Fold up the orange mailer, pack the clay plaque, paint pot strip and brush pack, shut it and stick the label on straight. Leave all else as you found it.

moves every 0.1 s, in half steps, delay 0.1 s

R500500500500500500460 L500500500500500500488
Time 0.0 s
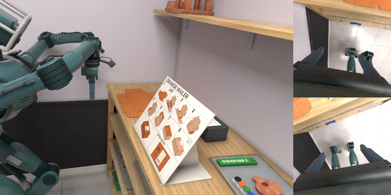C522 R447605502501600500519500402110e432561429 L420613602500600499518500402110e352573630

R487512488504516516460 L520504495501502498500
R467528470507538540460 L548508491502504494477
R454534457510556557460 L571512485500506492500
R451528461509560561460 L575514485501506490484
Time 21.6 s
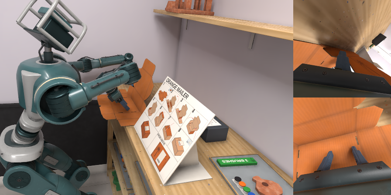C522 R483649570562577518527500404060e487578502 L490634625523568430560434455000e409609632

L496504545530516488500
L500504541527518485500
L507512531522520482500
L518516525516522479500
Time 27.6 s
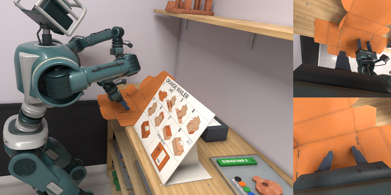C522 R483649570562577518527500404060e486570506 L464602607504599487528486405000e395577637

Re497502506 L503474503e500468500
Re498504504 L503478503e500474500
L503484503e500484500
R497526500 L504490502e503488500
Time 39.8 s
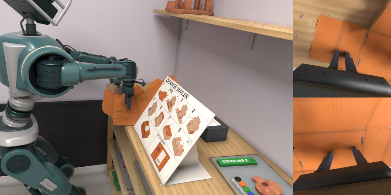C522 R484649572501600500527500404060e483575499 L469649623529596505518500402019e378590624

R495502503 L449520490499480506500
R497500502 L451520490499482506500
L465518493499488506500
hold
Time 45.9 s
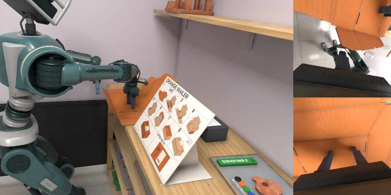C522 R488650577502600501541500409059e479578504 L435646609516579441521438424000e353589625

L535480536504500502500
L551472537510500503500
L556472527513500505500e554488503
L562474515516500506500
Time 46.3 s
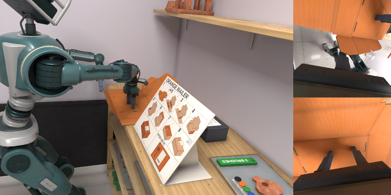C522 R488650577502600501541500409059e479578504 L442641614515582444522442421000e363588626

L563480506518500504500
L558482488523500505500
L548484471529500506500
L535484453530500508500
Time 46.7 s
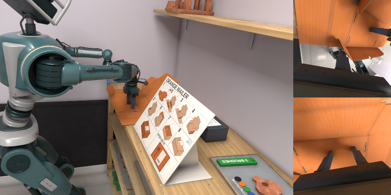C522 R488650577502600501541500409059e479578504 L452637614512589455523453415000e372586626

L522490445527500508500
L510500441523500505500
L502504444521500505500
L498488467512500504500
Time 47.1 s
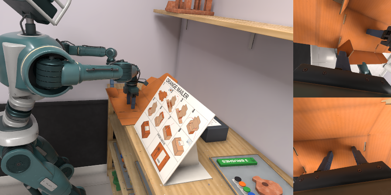C522 R488650577502600501541500409059e479578504 L457635604507596475525474407000e378584625

L498466494e507480503
L499452513e499472506
Re497506502 L496452518
L482470540496498491500
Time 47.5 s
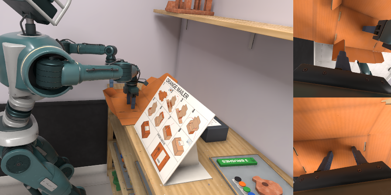C522 R488650577502600501541500409059e479578504 L456629600506598480526480406000e379581625

L463492565494494482500
L451506579494494477500
L456508576494494475500
L469522556493494473500
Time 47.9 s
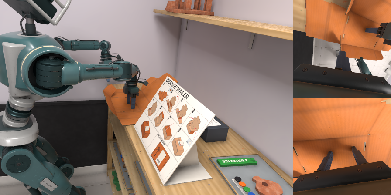C522 R488650577502600501541500409059e479577504 L450625611517596478526474407000e365579628

L479540537494492470500
L493552515492492469500
L502560503492492469500
L508564494492492469500
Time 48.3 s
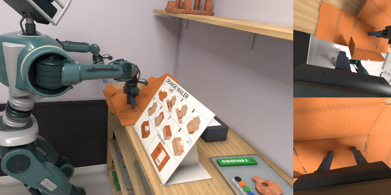C522 R488650577502600501541500409059e478577504 L445631619538589475524464410000e349580626

L508560494493492473500
L505538497494494482500
hold
hold
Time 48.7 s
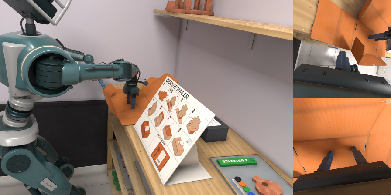C522 R488650577502600501541500409059e478577504 L446642618556579473522455413000e342582625

hold
hold
hold
L500528500
L499552498
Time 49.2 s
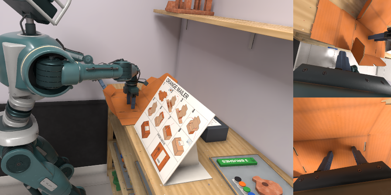C522 R488650577502600501541500409059e478577504 L446643618556578473521455413000e342582625

L499564496
L506558498
L523544501
L539522507
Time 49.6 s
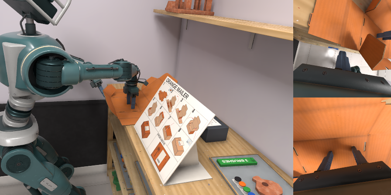C522 R488650577502600501541500409059e478577504 L447655618556578473522455414000e346588624

L533486511
L514456512500502503500
L505440507495502503500e503474508
L509436499490502507500
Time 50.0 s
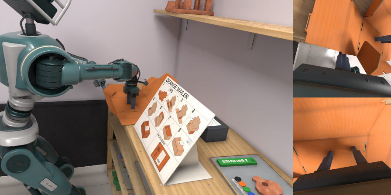C522 R488650577502600501540500408059e478577504 L451649619554579471521454414000e349587625

L515436487490502510500
L520440476489502513500
L523450464493500515500
L524464454496498518500
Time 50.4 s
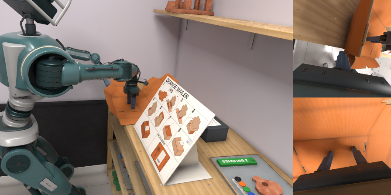C522 R489650577502600501539500408059e478577504 L453639615547581465524450416000e352585626

L525478445498498518500
L523488447500498517500
L519494464503498510500
L509496489500500503500
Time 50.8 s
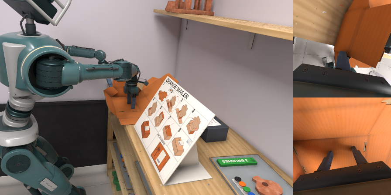C522 R489650577502600501539500408059e478577504 L457635605537587466531455417000e360584627

L492494520
L474492546496500498500
L451490552498500501500
L442484543502498506500
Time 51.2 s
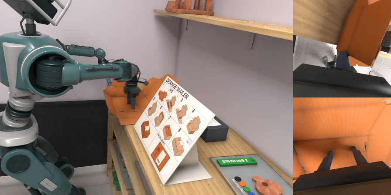C522 R489650577502600501540500408059e478577504 L453633610537586466531454417000e359584627

L453468521510500510500
L471452501515502514500
L487442485517504517500e516470506
R494522495500496503496 L500442473517504517514e536474506
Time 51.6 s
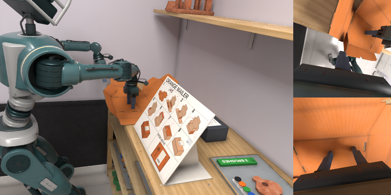C522 R489650577502600501540500408059e478577504 L444625613530591472534463413000e352579627

R494494485501498502500 L519462450520508518500
R496462473506500501481 L536486430523512518529
R502440457516504498500 L553502430523512518500
R500440438522508499478 L567506443522510517526
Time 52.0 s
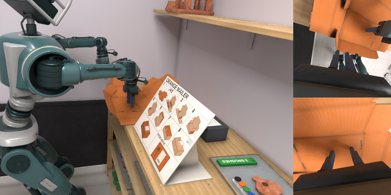C522 R488645573502600504539503408042e482575500 L449619602516598485531481407023e364576628

R498448428524510500500e559454387 L579516463516508516500
R498450428526512499478e547458386 L587524477512508514518
R500452427526512499500e535466384 L584538494510504510500
R500456431522510499500 L578550503509502509507
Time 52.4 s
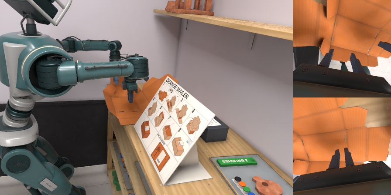C522 R488634559505597522533519407011e495565477 L465622595504600496527495404054e389576623

R500470458514506500500 L565566508505502507500
R500490486 L550582509503502505500
L526594509501500502500e524534478
R500502500 L510594503e508534487
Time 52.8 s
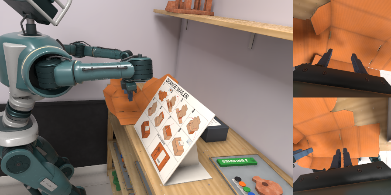C522 R488629551506595531529528408009e498562462 L478636596499600500526500404060e404581615

L498574501
L498548501
L500532500
L500528500
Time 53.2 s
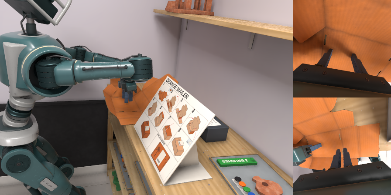C522 R488629551506595530529527408009e498562462 L478649597500600500527500404060e405587613

L500528500
hold
hold
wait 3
R505502504
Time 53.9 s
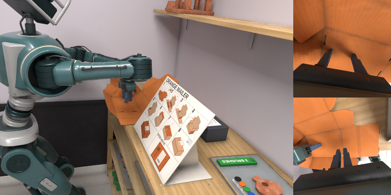C522 R487629551506595530529527408009e498562463 L478649597500600500527500404060e405587612

R506504505
hold
hold
hold
R506502515503498500500 L500524500
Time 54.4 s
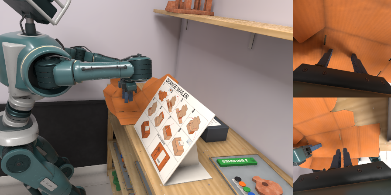C522 R488629551506595530529527408009e498562463 L478649597500600500527500404060e405587612

R512502531504498499503 L498518504
R512502538506496498503 L491518521
R512502538509496499503 L482518544501498502500
R509500537509496499496 L476518563
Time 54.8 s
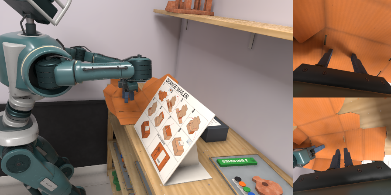C522 R490629557506594534531530410013e497563466 L478649598501600500526500404060e404587613

R511502539506496498494 L473518569
R509500537506496498500 L473518566501498502500
R511502536507496500500 L470518565
R511502536509496499500 L473518566501498502500
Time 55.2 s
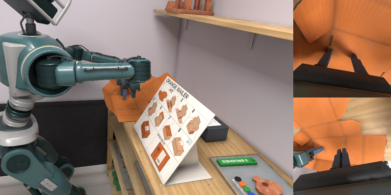C522 R492629564506592539534535413003e497565470 L474649610500600500528499404060e400587616

R509502537508496497495 L471518567501496502500
R509500537508496497500 L470518565e478496513
R511500539506498498500 L473518566
R511502536507498500500 L473518566
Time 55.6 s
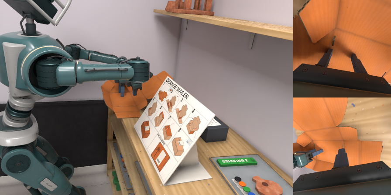C522 R494629572506589544538539416000e496567474 L470649622501600500529499404059e395586619

R510502535507496500500e494504519 L471520567500496503500
R506502523 L470520565
R503500510502500499500 L471520562
L479524539
